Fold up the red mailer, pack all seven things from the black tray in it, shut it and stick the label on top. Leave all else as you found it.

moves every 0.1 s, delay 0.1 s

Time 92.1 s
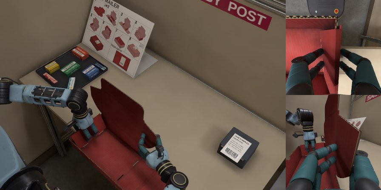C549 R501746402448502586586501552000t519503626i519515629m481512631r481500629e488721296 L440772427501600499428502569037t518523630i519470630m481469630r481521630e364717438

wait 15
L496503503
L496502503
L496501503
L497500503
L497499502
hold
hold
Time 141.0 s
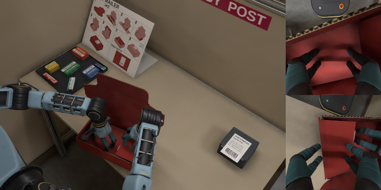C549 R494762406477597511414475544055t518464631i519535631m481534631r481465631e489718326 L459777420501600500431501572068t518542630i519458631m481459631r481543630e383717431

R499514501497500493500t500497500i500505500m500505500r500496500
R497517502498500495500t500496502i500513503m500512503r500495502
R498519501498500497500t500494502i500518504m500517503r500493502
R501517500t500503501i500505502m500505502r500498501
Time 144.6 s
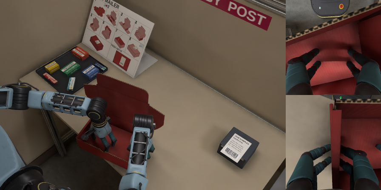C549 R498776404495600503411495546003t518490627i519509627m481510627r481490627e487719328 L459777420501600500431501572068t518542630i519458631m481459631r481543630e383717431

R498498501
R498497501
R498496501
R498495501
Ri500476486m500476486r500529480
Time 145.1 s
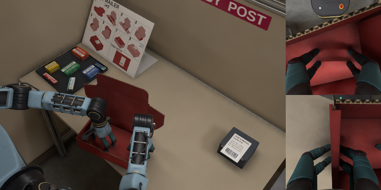C549 R498776404495600502411495545003t518490628i519509627m481509627r481490628e487719328 L459777420501600500431501572068t518543630i519458631m481459631r481543630e383717431

hold
hold
R498497501503500497500t500515493i500481490m500481490r500525484
R498497501507500494500t500512494i500484492m500484492r500522487
R498497499512500491500t500511495i500487494m500487494r500520489
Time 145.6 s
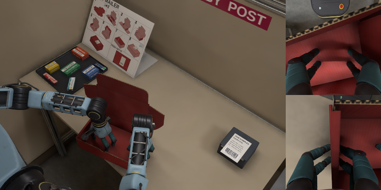C549 R498776404497600504411496546003t518490628i519509627m481509627r481490628e487719327 L459777420501600500431501572068t518543630i519458631m481459631r481543630e382717431

R498497499516500489500t500510496i500489496m500488495r500518490
R497498498519501488500t500509496i500490496m500489495
R497499498520501488500t500508497i500491497m500489495r500516491
R497500497520500489500i500491497m500489495r500515492
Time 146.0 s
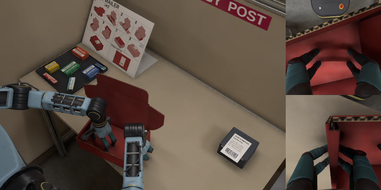C549 R498775404511597522411499546004t518490628i519510628m481510629r481490628e487722317 L459777420501600500431501572068t518543630i519458631m481459631r481543630e383717431

R497501497519500490500t500507497i500492497m500490495
R496504497517500491500r500514493
R497506498515500493500t500506498
R497508498513499494500i500492497
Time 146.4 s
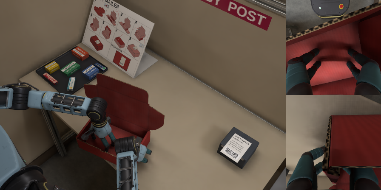C549 R498775403522588542411500546004t518490628i519510628m481511629r481490628e486724305 L459777420501600500431501572068t518543630i519458631m481459631r481543630e383717431

R497510498511499494500i500493498
R498512499508500495500i500494499m500491496
R498513500506500497500i500490496m500489494r500512494
R499513500504500498500
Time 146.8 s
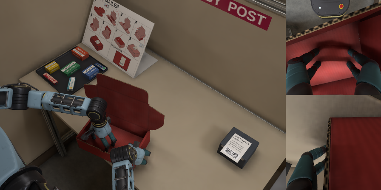C549 R498775403526581552411500546004t518489628i519509627m481510628r481489629e484724299 L459777420501600500431501572068t518543630i519458631m481459631r481543630e383717431

hold
hold
hold
R499508501501501499500t500514493i500482491m500481489r500522487
R499503501498501500500t500519490i500475486m500474483r500529481 L497506499t500492500i500510500m500503500r500489500
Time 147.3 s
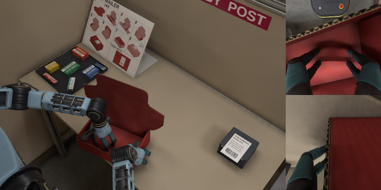C549 R497775403526582552411499545004t518489628i519509626m481509628r481489629e484724299 L459777420501600500431501572068t518542630i519458631m481459631r481543630e383717431

R499500501498501500500i500475485r500530481 L497490499t500483499i500524497m500517499r500475498
R499499501m500474483r500529481 L496471500500499501500t500473495i500539490m500533493r500461491
Ri500475484 L493451501500495500500t500470491i500545482m500542485r500456483
R498497500i500474484 L488443501500490500500t500503502i500493502m500497501r500507502
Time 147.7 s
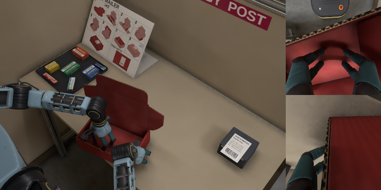C549 R498775404525584549411500546003t518489628i519509627m481509628r481490628e485725300 L458774420500600500431500572033t518527629i519477629m481473630r481523629e382717432

R498491499 L485442501500486500500
R498486499501501499500 L483445504500484501500t500514506i500475510m500481507r500523509e494482517
R494488499501505500500 L472458513500482501500t500506501i500487503m500490502r500512503e481476526
R489493498500510500500 L459472523500479501500t500501500r500504501e465472533
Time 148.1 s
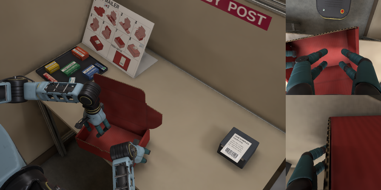C549 R497773404526583549411500546003t518489628i519508627m481509628r481490628e485724300 L454754421501600500421501561036t518528631i519476630m481474631r481525630e380713437

R484497498500513500500 L449483530499477501500e452479529
R482498498500514500500 L446486532499477501500m500500501
R482498498501514500500 L446487533499477501500m500501500
R484499497500513500500 L447487532500477501500i500501500r500498500
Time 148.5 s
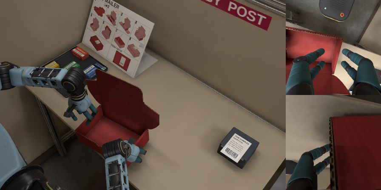C549 R493771403532583545418500558003t518489628i519509627m481509628r481490628e482727302 L439745430501600500408501538042t518529631i519471631m481471631r481529631e365705447

R489499498500509500500 L447487532500477501500t500499500r500499500
L449488530500478501500
Ri500473482m500473482r500527482 L464491521500484501500
R500500499
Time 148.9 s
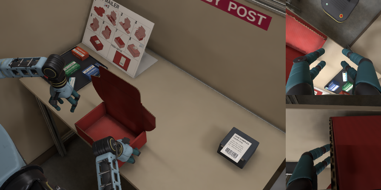C549 R489771403538583541426500567003t518489628i519509627m481509628r481490628e478730304 L423741440501600500401501515041t518529631i519471631m481472631r481528631e345701450

L495498502
hold
hold
hold
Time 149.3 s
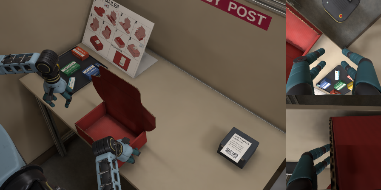C549 R489771403538583541426500567003t518489628i519509627m481509628r481490628e478730304 L416740445501600500400501504040t518528631i519472631m481472631r481528631e341699450

hold
hold
R499500498 L497499498
hold
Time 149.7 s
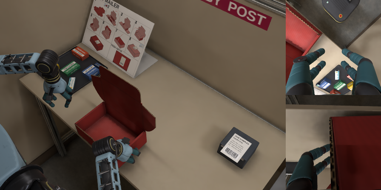C549 R489771403538583541426500567003t518489628i519509627m481509628r481490628e478730304 L416740445500600500400500504040t518528631i519472631m481472631r481528631e341699450

hold
R499499498
hold
hold
hold
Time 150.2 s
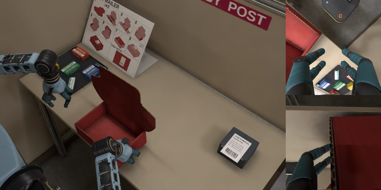C549 R489771402538583541426500567003t518489628i519509627m481509628r481490628e478730304 L415740444500600500400500505040t518528631i519472631m481472631r481528631e340698450

B505501499
B514503495
B526505491
B537507488
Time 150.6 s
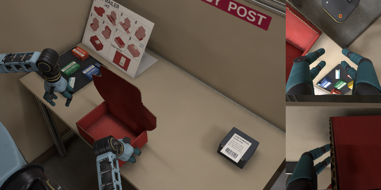C549 R491770404538583541427500568003t518489628i519508627m481509628r481490628e479730305 L418739447501600500400501505040t518528631i519472631m481472631r481528631e342699452

Ri500473481r500527483 B546508486
B551509484
B554509482
B554510482
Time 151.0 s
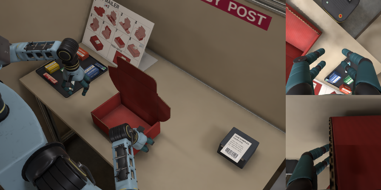C549 R505771417540583539430500571003t518489628i519508627m481509628r481490628e487730317 L434740463500600500400500510040t518528631i519472631m481472631r481528631e357699469

B551509483
B546508485
R499499498 B538507488
B527505492
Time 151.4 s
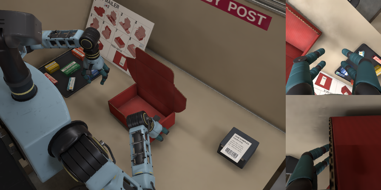C549 R521771429542583537433500574003t518489628i519508627m481509628r481490628e498730331 L452740479500600500401500515040t518528631i519472631m481472631r481528631e376698489

B515503495
hold
hold
Ri500472480r500527484
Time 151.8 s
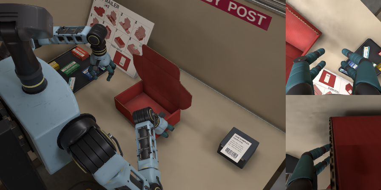C549 R525771432542583536434500575003t518489628i519509627m481509628r481490628e503730335 L457740482500600500401500516040t518528631i519472631m481472631r481528631e382698496

hold
hold
hold
hold
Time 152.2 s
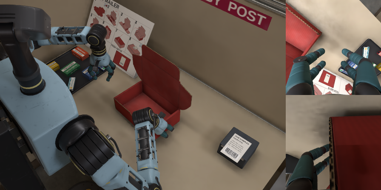C549 R525771432542583536434500575003t518489628i519508627m481509628r481490628e502730335 L457740482500600500401500516040t518528631i519472631m481472631r481528631e382699496

hold
hold
hold
hold
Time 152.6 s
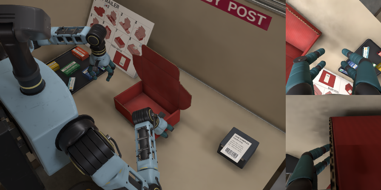C549 R525771432542583536434500575003t518489628i519508627m481509628r481490628e502730335 L457740482500600500401500516040t518528631i519472631m481472631r481528631e382698496

R502505496
R504510494501501500500
R504512494
R502510496
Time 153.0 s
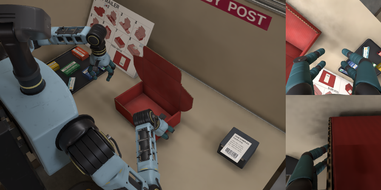C549 R526773431542583536435500576003t518489628i519508627m481509628r481490628e502730334 L457740482500600500401500516040t518528631i519472631m481472631r481528631e382698496

R501506498
R500503499
hold
hold
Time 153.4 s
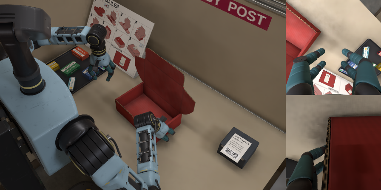C549 R526775430542583536435500576003t518489628i519508627m481509628r481490629e502730334 L457740482500600500401500516040t518528631i519472631m481472631r481528631e382698496

Rt500509496i500485492m500486493r500515493
Rt500501500i500501500m500501500r500501500
Rt500498500i500502500m500502500r500498500
Rt500496500i500504500m500504500r500496500
Rt500493501i500507502m500507501r500492501
Rt500491502i500511503m500510502r500490501
Ri500514504r500492501
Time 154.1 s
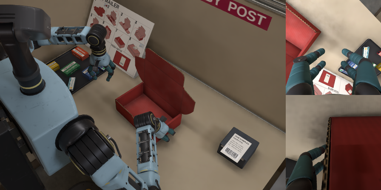C549 R526775430542583536435500576011t518485629i519512627m481513628r481485629e502730334 L457740482500600500401500516040t518528631i519472631m481472631r481528631e382699496

Ri500516505m500506502
R500495500496500504500i500516505r500498501
R502486500489501512500t500499501i500516504m500502501
R503474501482501520500t500501500i500501501m500498500r500502500
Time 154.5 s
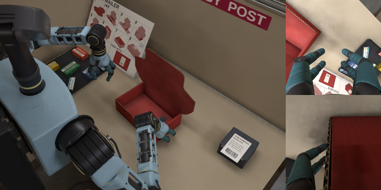C549 R526775430541584536435500576026t518478630i519520630m481521631r481478630e502730334 L457740482500600500401500516040t518528631i519472631m481472631r481528631e382698496

R501462500477500526500t500505499i500487497m500492498r500508498
R498457498476499528500t501500500i500493499m500501500r500501500
R496458497479499525500m500502501
R498467492485500518500t500497501m500504501e518481528
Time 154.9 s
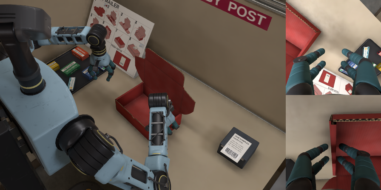C549 R526764430516598513435500576023t518481630i519520631m481518630r481482630e509726348 L457740482500600500401500516040t518528631i519472631m481472631r481528631e382699496

R503480483491500509500e518484503
R506493480e516487488
R504503485r500499500e511492487
R502509493e506496492
